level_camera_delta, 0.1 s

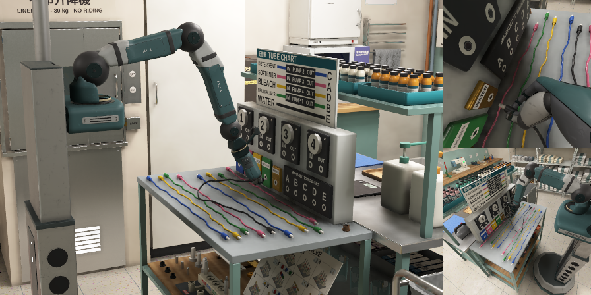R 134 637 2272, 26 65 72, 31 65 -70, 2, tips 19 35 124, 17 59 125, 6 45 62. Camera 707, 0 22 98, 100 0 0

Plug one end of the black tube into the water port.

R517512503500501499498t502526488i504473487m500500500
